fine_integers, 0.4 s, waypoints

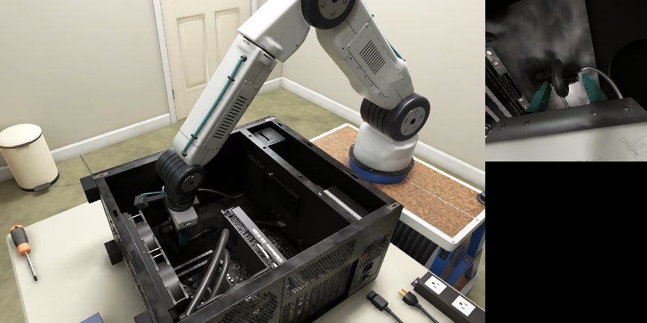R 827 -187 63, 4 -21 -98, -16 -97 20, 60. Camera 1045 389 721, -47 -65 -60, -80 59 -1
82749,-18739,6336,29221,-2281,798,6015

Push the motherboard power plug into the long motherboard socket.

83270,-18831,6002,29211,-2269,840,6015
